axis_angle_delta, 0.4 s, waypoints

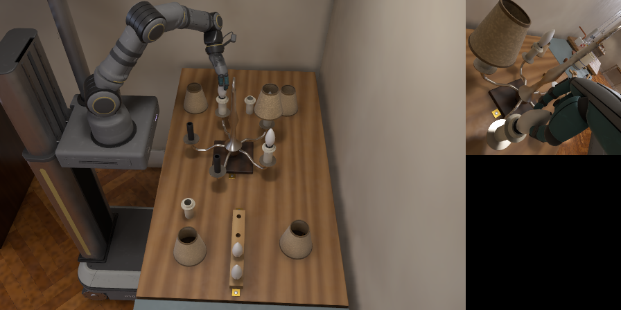R 409 207 229, 1 0 -100, 27 -96 0, 11, tips 8 22 104, 20 52 105, 5 38 53. Base. Camera 481 -927 1165, -2 65 -76, 100 4 1

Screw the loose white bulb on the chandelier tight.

position: 0.0 0.0 -0.2; rotation: -0.04 0.33 -0.94 0.5; gripper: 0.0; thumb: 1.6 2.6 -1.0; index: -0.2 -2.3 -1.1; middle: 0.0 0.0 0.0
base: 0.0 0.0 0.0
